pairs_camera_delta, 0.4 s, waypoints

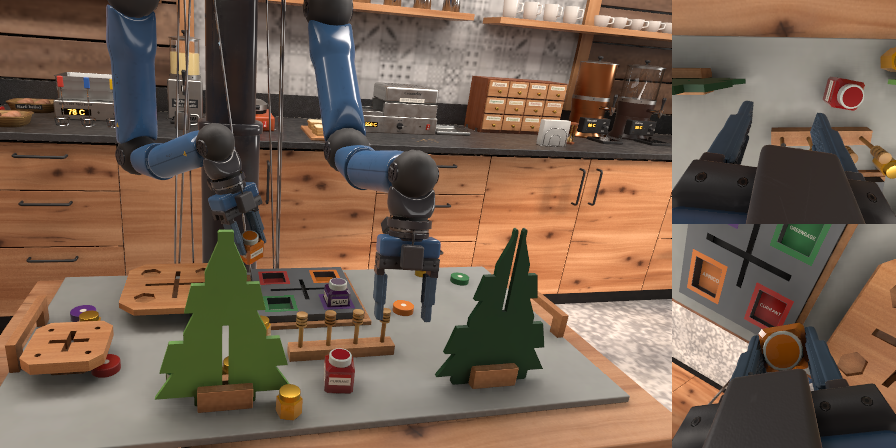R -184 42 1083, 25 91 32, -66 40 -64, 46. L 108 142 825, -7 99 10, -100 -6 -7, 66. Base. Camera 541, 8 -94 -34

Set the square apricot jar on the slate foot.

R: position x=+106 y=+5 z=+27 rotation rx=-7.6 ry=-29.2 rz=-25.0 grip=-10 | L: position x=+0 y=+0 z=-1 rotation rx=-0.3 ry=+0.1 rz=-0.1 | base forward=+0 left=+0 turn_left=+0.0
